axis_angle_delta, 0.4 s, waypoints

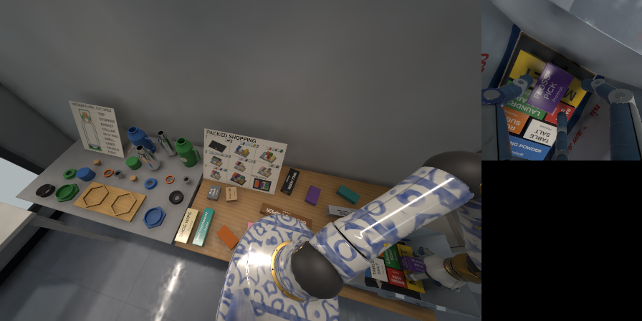R 177 -485 118, 0 -20 -98, -100 1 0, 79, tips 0 -58 146, 37 21 147, -36 21 147. Base. Camera 9 169 848, 55 15 -83, 26 -97 0

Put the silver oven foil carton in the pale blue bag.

position: 0.6 0.6 7.1; rotation: 0.97 0.16 0.17 0.4; gripper: 8.2; thumb: 0.0 0.0 0.0; index: 0.2 0.1 0.0; middle: -0.2 0.1 0.0
base: 0.0 0.0 0.0
